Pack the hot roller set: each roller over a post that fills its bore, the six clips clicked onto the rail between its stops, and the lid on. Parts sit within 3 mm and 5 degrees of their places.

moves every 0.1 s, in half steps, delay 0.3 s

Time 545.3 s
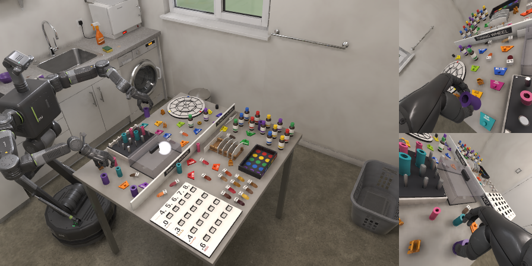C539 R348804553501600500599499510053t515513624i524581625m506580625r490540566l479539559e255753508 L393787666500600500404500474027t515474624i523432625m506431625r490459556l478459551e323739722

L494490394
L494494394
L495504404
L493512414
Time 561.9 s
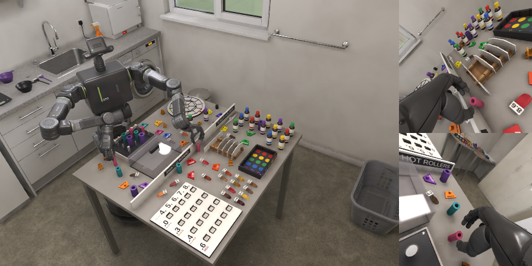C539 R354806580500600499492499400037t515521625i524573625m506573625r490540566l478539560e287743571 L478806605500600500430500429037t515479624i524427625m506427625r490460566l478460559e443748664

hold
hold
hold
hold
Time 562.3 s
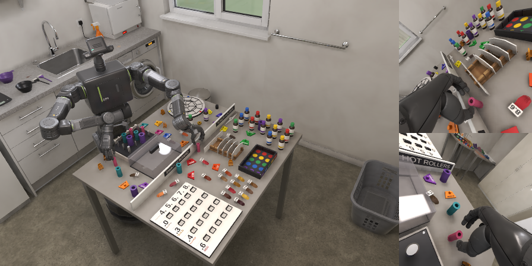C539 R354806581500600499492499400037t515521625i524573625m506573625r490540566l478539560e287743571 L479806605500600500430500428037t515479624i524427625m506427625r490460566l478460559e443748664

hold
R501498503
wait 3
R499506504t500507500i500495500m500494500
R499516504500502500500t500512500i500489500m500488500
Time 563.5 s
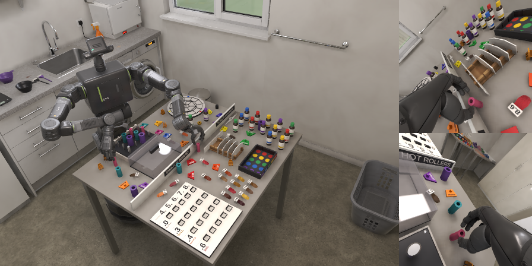C539 R354809581500600499491499400017t515531625i524564626m506563626r490540566l478539560e288745571 L479806605500600500430500428037t515479624i524427625m506427625r490460566l478460559e443748664

Rt501513496i499496499m499493498r500500497
Rt500509497m500494498r500500497l501501497
R498494503r500500497
R499472504r500500497l501501498
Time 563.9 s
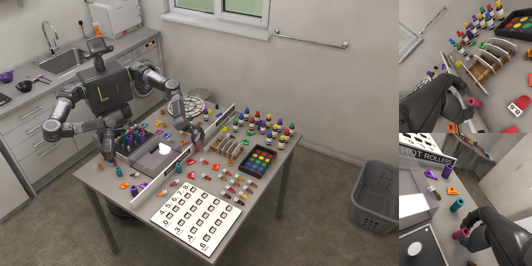C539 R354813581500600499492499400012t516535624i524561625m506562625r490540564l479539558e288747571 L479806605500600500430500428037t515479624i524427625m506427625r490460566l478460559e443748664

R500446510r500500497l500500498e506458499
R501424527500504500500e522422500
R502416550500508500500r500501497l500500498e539398507
R503418573500512500500t500510497l500501498e559388517
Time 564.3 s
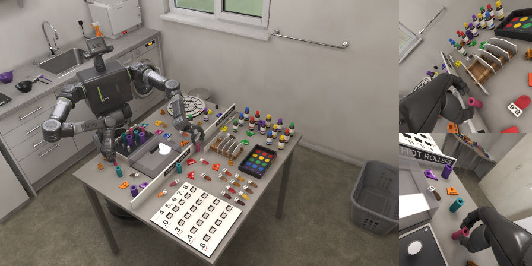C539 R354811581500600500492500400012t515534624i523561625m507562625r490540561l479540555e288746571 L479806605500600500430500428037t515479624i524427625m506427625r490460566l478460559e443748664

R503430587502514501500t500512497i499496499m499493497e574390530
R502446592502516501500t501513496i499495499m499492497r499501499e582392542
R502464592502516501500t501514495i499494498l500501499e585400554
R501486576502512501500t501515495i499493498m500490496r499501499e572428550
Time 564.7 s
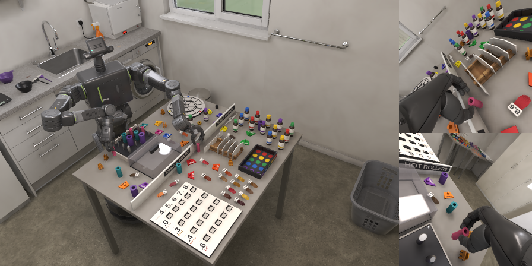C539 R354793592501600499485499401012t515534624i523561625m507562625r491541557l479540552e299722574 L479806605500600500430500428037t515479624i524427625m506427625r490460566l478460559e443748664

R500500556502508501500r500502499e556454541
R500504529500504500500e533478523
R496502509500502500500t500509497i500496498m499493497e512494508
R496500502
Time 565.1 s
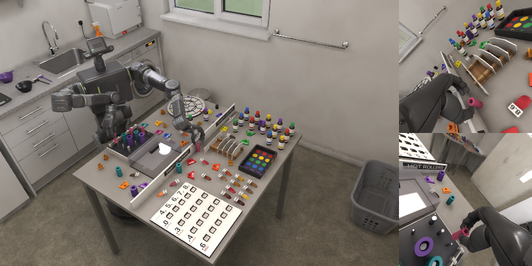C539 R355787608500600499477499403011t515535624i523560625m506562625r490542556l478541551e312708582 L479806606500600500430500428037t515479624i524427625m506427625r490460566l478460559e443748664

Rt500510497i500496499
Ri499497499
R500498500501500503500
R503502499499500504500
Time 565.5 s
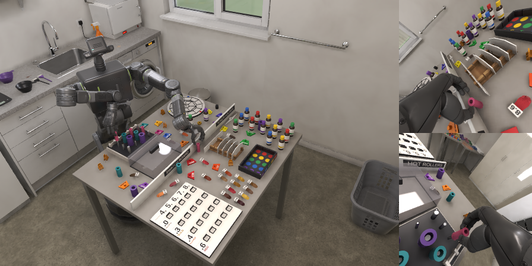C539 R355788611500600499475499403012t515534624i524560624m506561625r490543556l478541551e316705585 L479806605500600500430500428037t515479624i524427625m506427625r490460566l478460559e443748664

R503508499498500506500
R500518500
R497528501
R497538501
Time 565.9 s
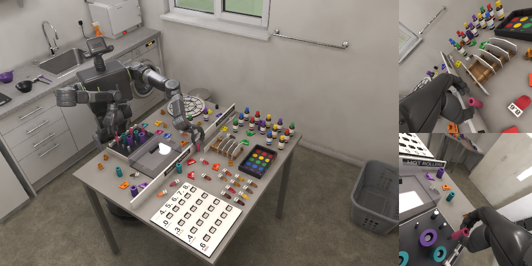C539 R355789611498600499475499403012t515534624i523560625m506561625r490543556l478541551e318706585 L479806606500600500430500428037t515479624i524427625m506427625r490460566l478460559e443748664

R497540501
R497536501
R499530502
R499518502
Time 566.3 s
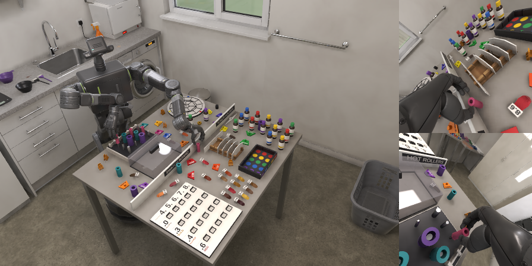C539 R355794611497600499475498403012t515534624i523560625m506561625r490543556l478541551e320709585 L479806606500600500430500428037t515479624i524427625m506427625r490460566l478460559e443748664

R497508501
R497502501
hold
hold
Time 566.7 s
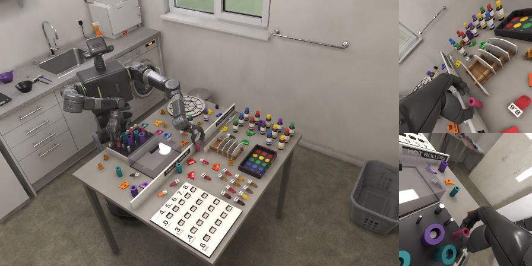C539 R356801611497600499475498403012t515534624i523560625m506561625r490543556l478541551e323714584 L479806605500600500430500428037t515479624i524427625m506427625r490460566l478460559e443748664

hold
hold
Rt499505499i500498500m500497499 L497506501t500495500i500506500m500505500
R497500501t500499500i500499500m500499500 L497516501t500489500i500511500m500511500
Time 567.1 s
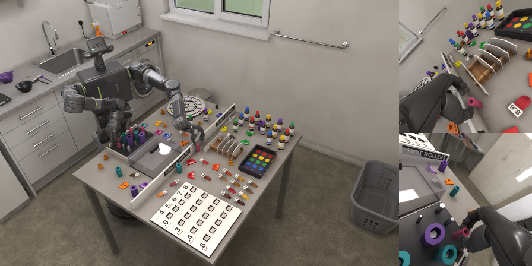C539 R355801611497600499475498403012t515534624i523560625m506561625r490543556l478541551e323714584 L479806606500600500430500428037t515479624i524427625m506427625r490460566l478460559e443748664

Ri500501500m500501500 L497528501t500488500i500512500m500511500
R497496501t500499500i500502500m500502500 L497534501t500489500i500511500m500511500
R497476501t500499500i500503500m500503500 L496524502t500497500i500506500m500505500
R492454494t500498500i500503500m500503500 Lt500498499i500501499m500501499
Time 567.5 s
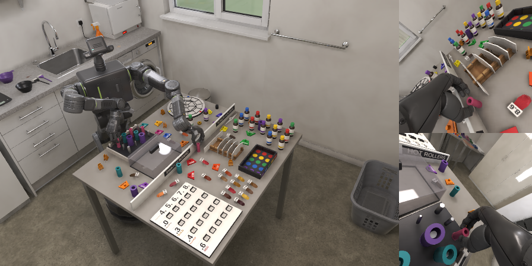C539 R355802611497600499475498403014t515532624i523560625m506562625r490543556l478541551e323714584 L479808605500600500430500428023t515472624i524434626m506435625r490460566l478460559e442749663

R471448472500496500500t500495500i500505500m500504500r500498504l500500502 Lt501492497i499502498m500502498r500499498l501500499
R446454448501492498500t500495500r500499503l500499503 Lt502485495i498505498m500505497r500500497l501500497
R427468430501488498500t500498499m500503500r500498507l501498506e365476474 Lt502485495i498507498m499506497
R422478427500488500500i500502501 L496492499t501486495i499509497m499508497r500500497
